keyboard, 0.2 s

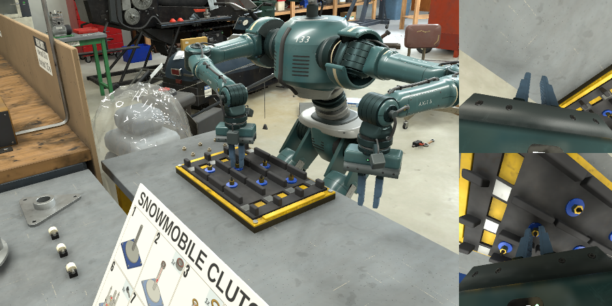R -2 535 1148, 0 100 0, 97 0 -26, 15. L 283 482 809, -1 100 -1, -89 0 45, 21. Base. Camera 585, -2 40 92, 100 5 0

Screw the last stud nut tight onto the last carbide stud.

R> x9
